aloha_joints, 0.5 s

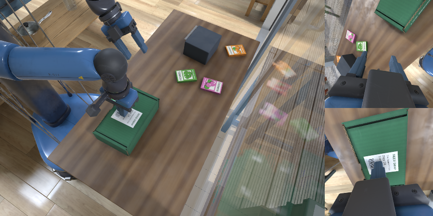R joints -25 22 72 0 -94 -66, 521 -9 81, 0 0 -100, 100 1 0, 0. L joints -8 -17 120 -5 -69 -61, 452 182 140, 57 0 -82, -77 -35 -53, 60. Torso joints 832. Base. Camera 764 -230 668, -21 43 -88, 88 48 3
[-0.136, -0.298, 2.100, -0.082, -1.203, -1.069, 0.63, -0.438, 0.377, 1.255, 0.001, -1.636, -1.144, 0.00, 0.832, 0.000, 0.000, 0.000]

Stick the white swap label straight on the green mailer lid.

[-0.135, -0.294, 2.094, -0.082, -1.204, -1.069, 0.64, -0.454, 0.330, 1.283, 0.002, -1.619, -1.128, 0.00, 0.832, 0.000, 0.000, 0.000]
